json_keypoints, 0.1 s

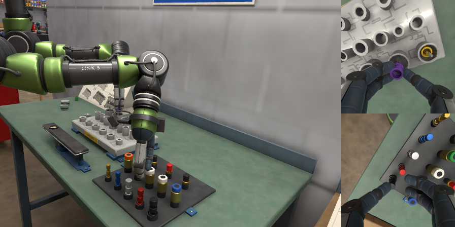R 478 -282 121, 0 0 -100, 30 96 0, 23, tips 0 -20 145, 12 19 146, -12 19 146. L 439 262 110, 2 -7 -100, -7 99 -7, 13, tips 0 16 145, 12 -15 147, -12 -14 147. Base. Camera 400 -798 440, 24 92 -32, 97 -22 9
{"right": {"points": [477.4, -282.6, 241.2, 471.6, -302.5, 121.2, 484.2, -261.8, 121.3], "thumb": [0.0, -20.4, 145.2], "index": [11.5, 19.3, 146.4], "middle": [-11.5, 19.3, 146.4]}, "left": {"points": [437.1, 270.4, 229.3, 437.7, 278.3, 108.4, 440.2, 245.3, 110.8], "thumb": [0.0, 15.7, 145.0], "index": [11.5, -14.9, 146.8], "middle": [-11.5, -14.4, 146.8]}, "base": [0.0, 0.0, 0.000]}

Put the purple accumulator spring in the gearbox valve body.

{"right": {"points": [477.5, -282.8, 241.0, 471.7, -302.8, 120.9, 484.3, -261.9, 121.1], "thumb": [0.0, -20.7, 145.3], "index": [11.5, 19.7, 146.5], "middle": [-11.5, 19.7, 146.5]}, "left": {"points": [436.6, 270.1, 221.7, 437.8, 271.5, 101.3, 439.3, 251.5, 102.7], "thumb": [0.0, 7.1, 141.9], "index": [11.5, -8.1, 144.1], "middle": [-11.5, -7.4, 143.8]}}
